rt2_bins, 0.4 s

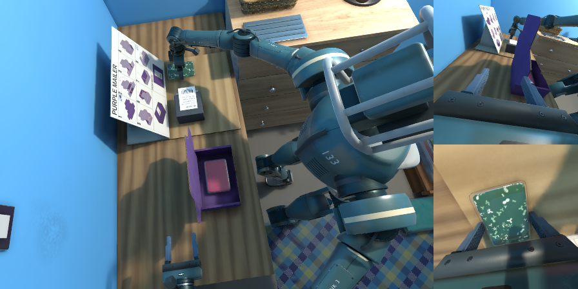R 516 -599 806, 8 0 -100, 2 100 0, 95. L 562 191 970, -1 -96 -26, -100 1 0, 70. Base. Camera 407 212 1822, -1 -35 -94, -99 15 -5

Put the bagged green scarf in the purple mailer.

0 128 128 164 128 128 128 40 128 128 128 128 128 128 93 128 128 128
